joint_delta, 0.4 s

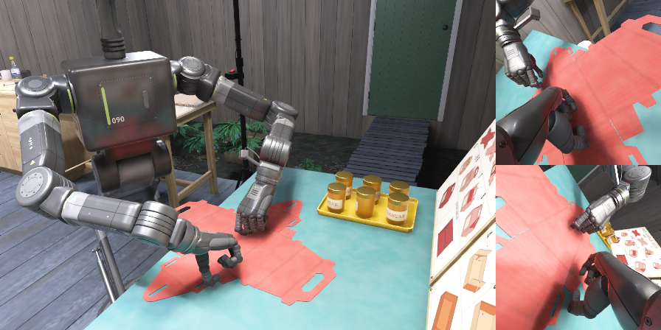R joints 63 11 -57 54 90 -65 -86, 587 17 8, 27 18 -94, -27 96 10, 18, tips 17 24 106, 17 70 108, 6 44 75, -10 40 66, -21 39 60. L joints 54 45 -60 96 80 -67 -35, 462 171 -3, -3 12 -99, -26 96 12, 16, tips 17 -24 106, 18 -67 105, 6 -43 74, -10 -40 66, -21 -39 60. Torso joints 268. Base. Camera 1172 -270 554, -78 48 -40, 54 84 -5

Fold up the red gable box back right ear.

R496499502488500504490501t500500500i499500501m500500500r500500499l500500500 L497498495494494499498503t500500500i498493506m500500500r500500499l500500500
